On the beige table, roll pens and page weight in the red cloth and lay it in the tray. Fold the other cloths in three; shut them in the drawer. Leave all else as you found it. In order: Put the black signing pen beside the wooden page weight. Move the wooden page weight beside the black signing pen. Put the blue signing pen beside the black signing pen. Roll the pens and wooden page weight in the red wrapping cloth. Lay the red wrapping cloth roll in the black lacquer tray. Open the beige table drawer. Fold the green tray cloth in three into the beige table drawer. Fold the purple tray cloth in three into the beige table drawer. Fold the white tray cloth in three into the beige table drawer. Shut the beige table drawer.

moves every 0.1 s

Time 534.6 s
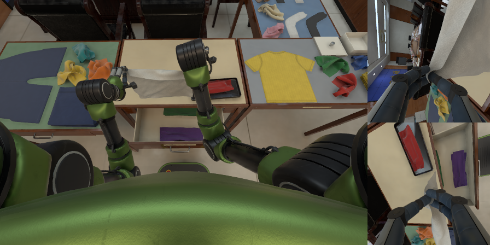C569 R509633360500597523484523404000t500497643i512504644m488508646e535646281 L436632358500533595509594467000t500505647i512494648m488496647e445655248 E500569

R521515486501505501500 L519512485495500500500
R521517486501506501500 L520513485495500500500
R521518486500506501500 L520514485495500500500
R522519486500506501500 L520516485494500500500
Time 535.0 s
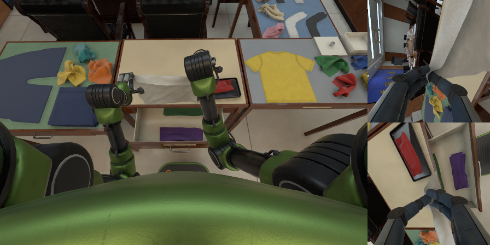C569 R516638356500597524477523405000t500497643i512504644m488508646e540649274 L442637353499538592509592462000t500505647i512494648m488496647e445655243 E500569

R522520486500506502500 L520517486494500500500
R522521486500506502500 L520518486494500500500
R521521486500506501500 L520518486494501500500
R521521486500506501500 L520518486494501500500
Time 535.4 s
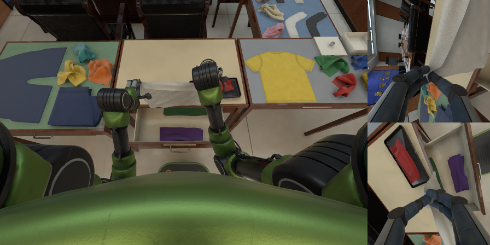C569 R523645352500597524471523407000t500497643i512504644m488508646e546652266 L448643349500544590509589456000t500505647i512494648m488496647e445654238 E500569

R521521485500506501500 L520518486493501500500
R520521485500506501500 L519518486494500500500
R519522486500506501500 L518519486494500500500
R516522486500505501500 L515520486493500500500
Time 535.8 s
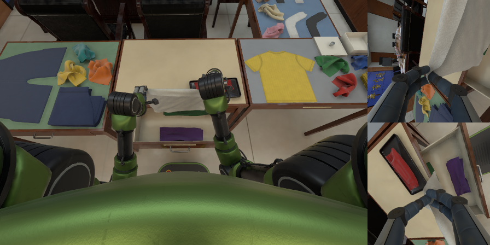C569 R529653348500597524464522409000t500497643i512504644m488508646e551654257 L455650345500551586509586450000t500505646i512494648m488496647e443654235 E500569

R513524486 L512521487493500500500
R510524486500503501500 L509522487492500500500
R509525486 L507523487492500500500
R507525486501502501500 L506523486492500499500
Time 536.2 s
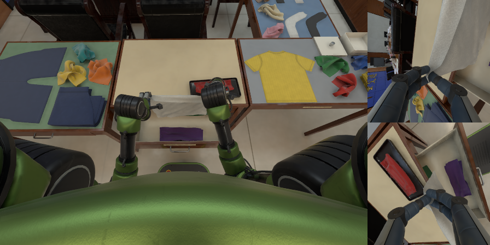C569 R533661343500597523461522411000t500497643i512504644m488508646e555655248 L458657341499558581509581442000t500505646i512494648m488496647e442653233 E500569

R507526486501502500500 L506523487492500499500
R506525487500502500500 L506523487493500500500
R506524488500502500500 L505522488493500500500
R504522489500502501500 L504521490493501500500
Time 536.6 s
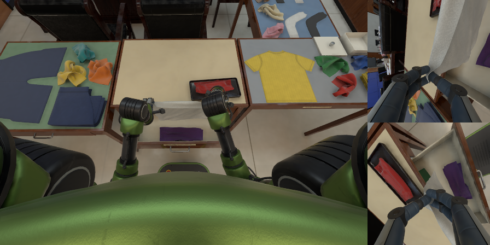C569 R535669340500597524459522412000t500497643i512504644m488508646e559654240 L459665337500565576509576436000t500505646i512494648m488496647e441653230 E500569

R503521491 L502520492494501500500
R501519492 L501518493494500500500
R501518493 L500518493495500500500
R500518493 L500517494495500500500
